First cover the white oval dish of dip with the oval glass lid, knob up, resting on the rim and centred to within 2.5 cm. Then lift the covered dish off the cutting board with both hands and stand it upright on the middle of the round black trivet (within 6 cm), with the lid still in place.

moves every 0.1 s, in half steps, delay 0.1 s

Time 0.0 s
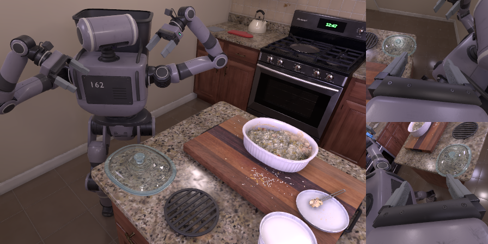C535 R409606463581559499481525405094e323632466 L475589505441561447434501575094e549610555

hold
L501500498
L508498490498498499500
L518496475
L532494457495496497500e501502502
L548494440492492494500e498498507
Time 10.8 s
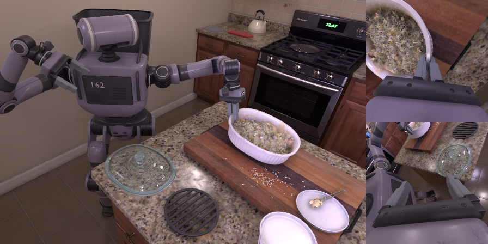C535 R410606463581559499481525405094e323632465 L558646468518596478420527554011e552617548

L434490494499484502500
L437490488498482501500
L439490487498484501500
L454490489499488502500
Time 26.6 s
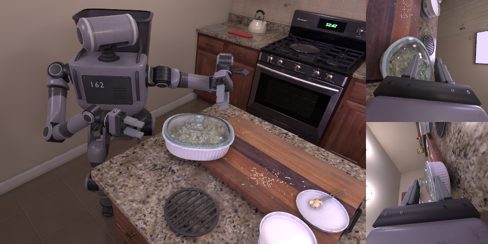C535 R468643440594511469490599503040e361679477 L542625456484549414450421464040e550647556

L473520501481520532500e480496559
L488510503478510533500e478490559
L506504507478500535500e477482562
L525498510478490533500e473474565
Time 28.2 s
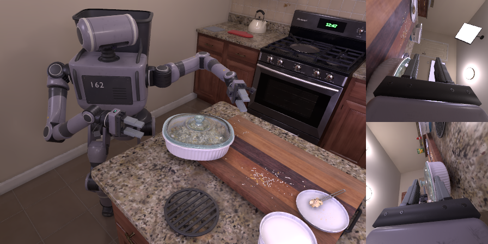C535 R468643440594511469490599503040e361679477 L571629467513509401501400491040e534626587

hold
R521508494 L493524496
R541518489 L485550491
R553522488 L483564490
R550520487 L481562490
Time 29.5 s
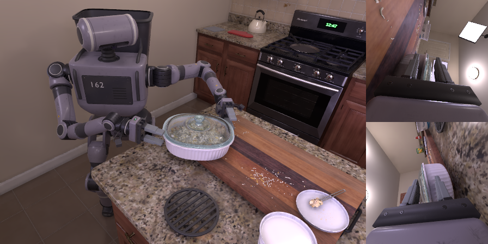C535 R489649437595511469490599503040e377675478 L559649462513509401501400491040e535638586

L498500499
R499500498500500500460 L498500499500500500460
R500500500
R500500500
hold
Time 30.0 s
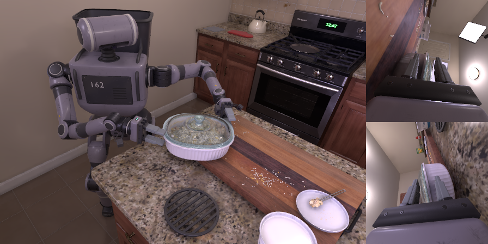C535 R489649437595511469490599503036e377675478 L559649462514509401501400491033e535638586

hold
hold
hold
hold
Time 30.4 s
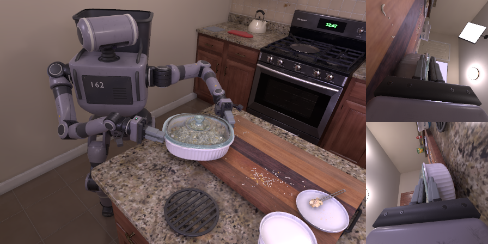C535 R489649437595510469491600503013e377675478 L559650462514509401501400491013e535639586

hold
hold
hold
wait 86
R502484499e496480485 L495478495
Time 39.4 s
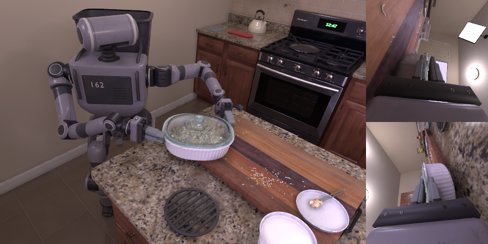C535 R489649437595510469491600503013e377675478 L559650462514508401501400492013e535639586

R501462498e494464470 L494462493
R501440496e503460472 L494446493
R498428499498500494500e510466481 L494438491
R494436491496504493500e507476488 L491444473494506500500
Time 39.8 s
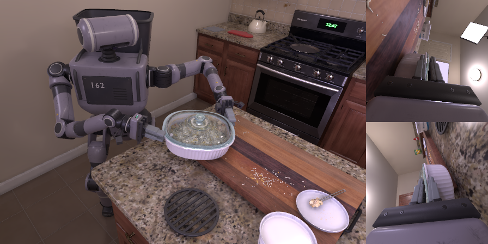C535 R489643434594514469486599505013e377669473 L559643460513512402501401489013e536629585

R489454474498508492500 L491458449494510500500
R484470455498510492500 L488474421494514500500
R479476443496514491500 L485478403494516502500
R478480438496516491500 L482482393494518502500
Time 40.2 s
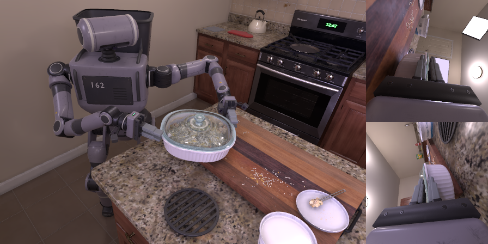C535 R486641424591514461487599506013e377666472 L558641444505512401500401488013e546627571

R479480437496516493500 L483482389494518502500
R479480437494516493500 L481480389492518500500
R480478439494516493500e506482492 L481480389492518502500
R480480439496516493500e506480492 L480478390494516502500
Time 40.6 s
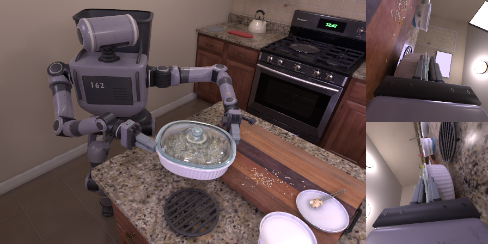C535 R481643409585514450488599507013e378664471 L555644420491511401499401489013e554631547

R480478439496516493500e505472488 L479476388494516502500
R482478439494516493500e505466486 L477472388494518502500
R482476439494516493500e510468489 L478470390492518502500e482478375
R485478442495516495500e519470493 L478472392492516502500e469482374
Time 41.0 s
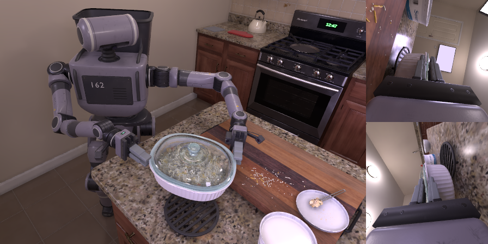C535 R478644394578514439489599509013e379658468 L552646395479512403498401488013e553628520

R486478446495514495500e518464491 L480470398492514502500
R488478454495512495500e512460491 L479472412492514502500
R489480466495510495500e508464492 L482476430493510504500
R493486481495506495500e507478496 L486482456495506503500
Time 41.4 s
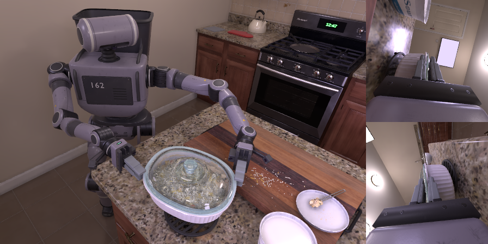C535 R475646382571514431490599510013e382651467 L549647376469512406496401489013e543628496

R498490492e504490501 L492488477493504504500
R501496502493500496500e502498499 L496492491
R502500508 L498494499
R500504508 L497496503
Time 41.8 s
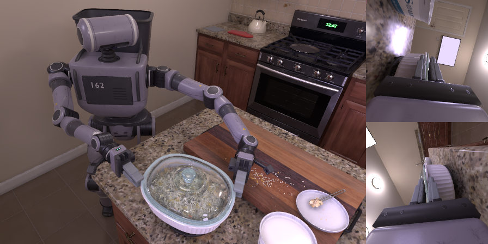C535 R474650380570513430490599509013e383651467 L548652372467511406495401490013e539632490

R500506508e498506501 L497498503
R500508508497498495500e496502499 L497502503
R500508508e498504501 L495504505
R500506506e498502501 L495502503499500502500
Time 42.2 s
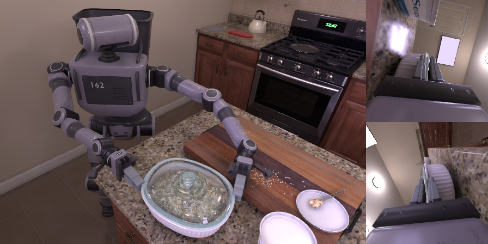C535 R475654380570511430492599508013e382652467 L549655372468509406496400492013e538635489

hold
hold
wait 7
L494490502
hold
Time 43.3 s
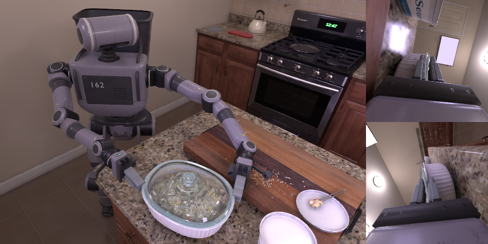C535 R475655381571511430492599507013e382653467 L549656372468508406497400492013e538635489

hold
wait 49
R498494501499500498528 L494490502501500502527
hold
hold
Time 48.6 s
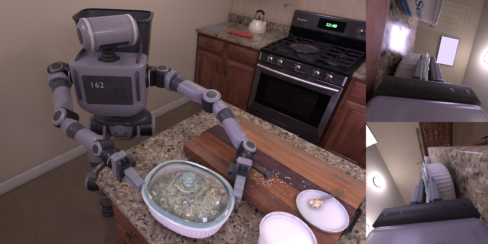C535 R475655381571511430492599507013e382652467 L549656372468508406497400492014e538635489

hold
hold
hold
R493508498
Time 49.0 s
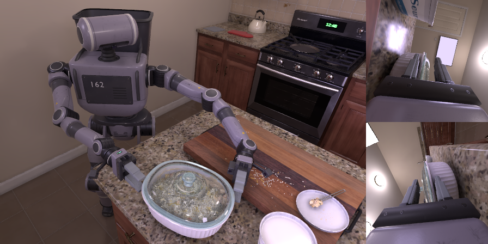C535 R475653381571510431493600507041e382652467 L549654372468507406498400493040e538635489

R481504507 L509506512
R463498516501502502529 L526502528502502499530
R454484520 L540488535
R459462523500500500500 L538466534
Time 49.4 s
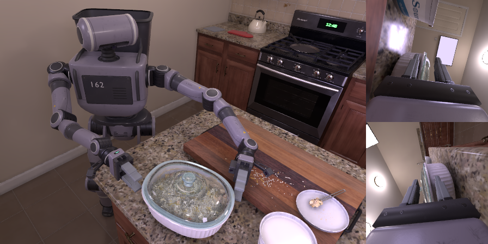C535 R470653383570511430492599507041e375658467 L552654376467508406498400492040e540634492

R466442519e453494485 L530444527
R471426514 L524428523501500498500
R480428509 L521432515
R486446508 L516448512
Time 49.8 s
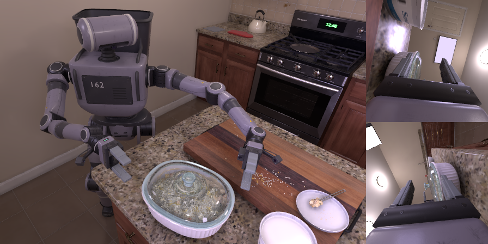C535 R462640387570510430493599507070e367656464 L558641381467509406497400492070e544627497

R493470504 L510470508
R496486501
hold
L498500499
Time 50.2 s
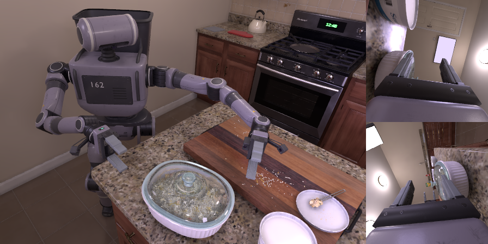C535 R461634388570511430492599507070e366654463 L560635382467509406497400492070e544625498

hold
hold
hold
hold
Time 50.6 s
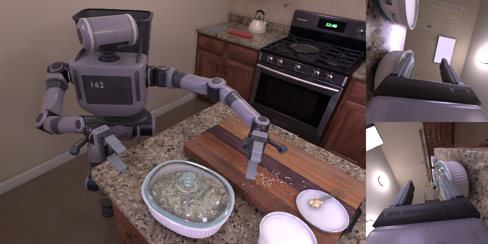C535 R461634387570510430492599507070e366654463 L560635382467509406497400492070e544625498

hold
hold
hold
hold
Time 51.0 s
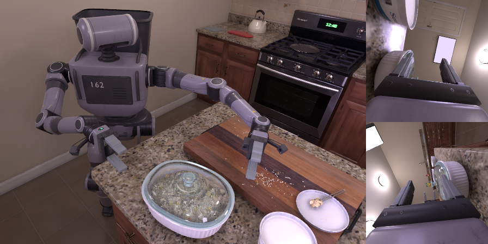C535 R461634387570510430492599507070e366654463 L560635382467509406497400492070e544625498

hold
hold
hold
hold
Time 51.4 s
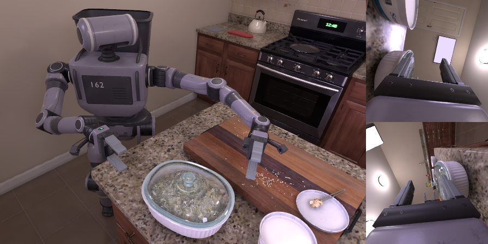C535 R461634387570510430492599507070e366654463 L560635382467509406497400492070e544625498

done
